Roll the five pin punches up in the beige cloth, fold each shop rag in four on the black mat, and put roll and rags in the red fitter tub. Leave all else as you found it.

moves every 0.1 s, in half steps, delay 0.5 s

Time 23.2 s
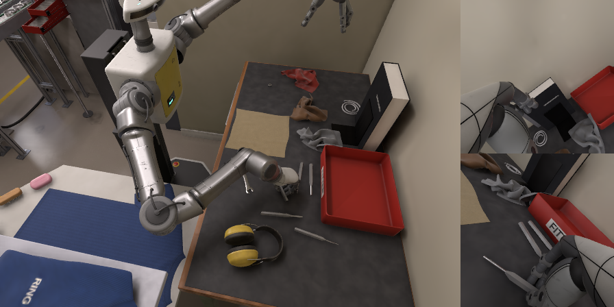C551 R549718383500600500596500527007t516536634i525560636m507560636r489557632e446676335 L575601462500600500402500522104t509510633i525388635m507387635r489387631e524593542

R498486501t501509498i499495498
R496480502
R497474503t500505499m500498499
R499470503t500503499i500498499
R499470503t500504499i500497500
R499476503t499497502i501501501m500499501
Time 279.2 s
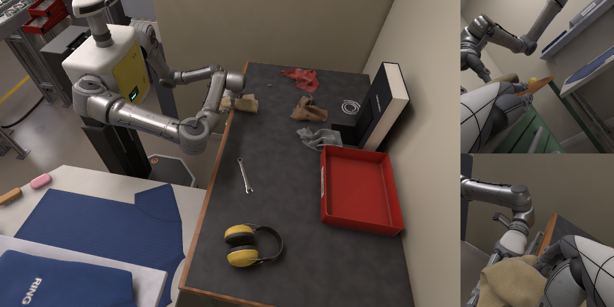C551 R504717508491600502523500597056t513514634i525585635m507587635r489585631e467666403 L487747515502577436498564577038t531395601i529348608m505334610r481344606e406739587

Rt501517498
Rt501514499i500495500m500496500r500500501
Rt500503500i500503501m500503500r500506501 Lm500500499r500498497
Rt499493500i500511500m500510500r500512500
Rt498489500i500513500m500511500r500513499 Lm501500499r500498497
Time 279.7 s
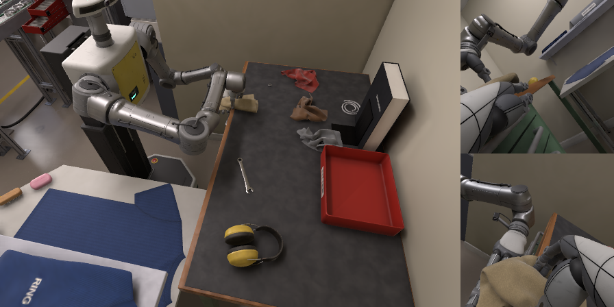C551 R504717508491600502523500597055t513514634i525585635m507587635r489585631e467666403 L487748515501577436498564577038t531395601i529348608m504334610r481345606e406739587

Rt498488500i500511500m499509500
Rt499493500i500505500m499506500r500504500 Lr500499499
Rt500498500m499504500 Lm500499500r499499500
R497500499t500501500m500503500
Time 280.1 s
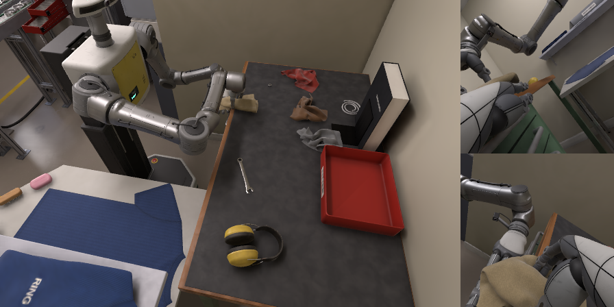C551 R504718508491600502523500597058t513514634i525587636m507589635r489588632e467666403 L487748515501577436498564577037t531395601i529348608m504335610r481344605e406739587

hold
hold
hold
R499498498 L499494498r500500501
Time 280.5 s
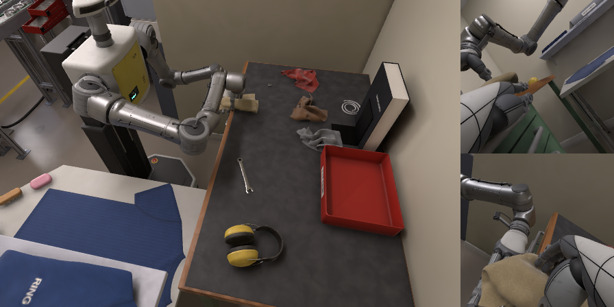C551 R504718508491600502523500597081t511502634i525599636m506598635r489599631e467666403 L487747515501577436498564577037t531395601i529348608m505335610r481343604e406739587

L499492498
R501498497 L499490498
R503498497499500498500 L497488499r501500500
Rm500500501 L498488501
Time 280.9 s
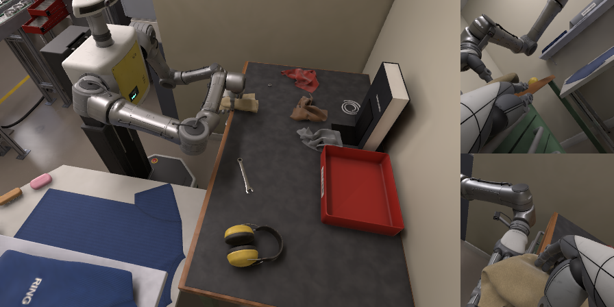C551 R504718508491600502523500597080t511503634i525599636m506599635r489599631e467666403 L487747515501577436498564577038t531395601i529348608m505334610r480343604e406739587

R500498496m500499501 L500490500r501499499
R500498496 L499490498r500500499
R501498497499500498500 L497488499r500499498
R501498497m500499500 L497488499
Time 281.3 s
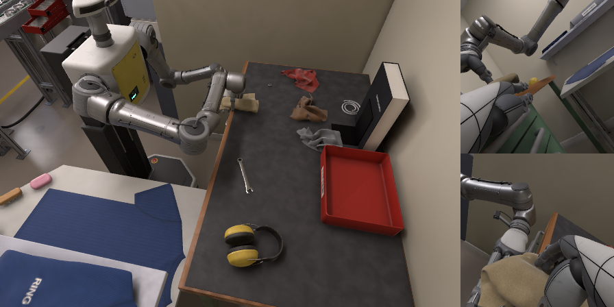C551 R504718508492600501523501597081t511503634i525599636m506600635r489599631e467666403 L487746515501577436498564577038t531395601i529348608m505335611r481343605e407738587

R501500497 L499488498m499500499r500498497
R501500497 L499488498
R501500497 L497488499
R501500497 L497488499m500499500
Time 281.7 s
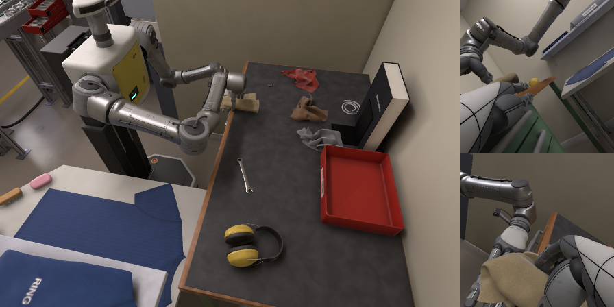C551 R505718507492600501523501597080t511503634i525599636m507600636r489599631e467666403 L488744515501577436498564577038t531395601i529348608m505335611r481345607e407738588

Rm499499500 L497490499
R499500498i500499500 L499490498
hold
R499500498m499500500 Lr499497497
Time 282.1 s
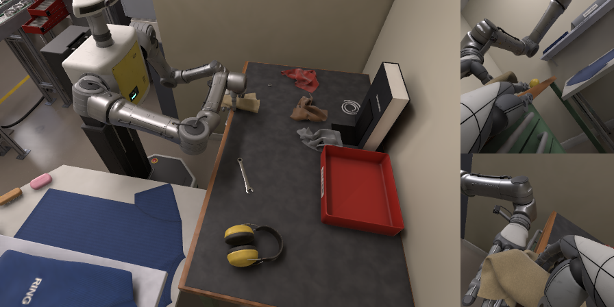C551 R506718507493600501523500597080t511503634i525599636m507599636r489599631e467666403 L488742515501577436498564577038t531395601i529348608m504335610r481344606e408738588

hold
hold
Rm500501500
hold
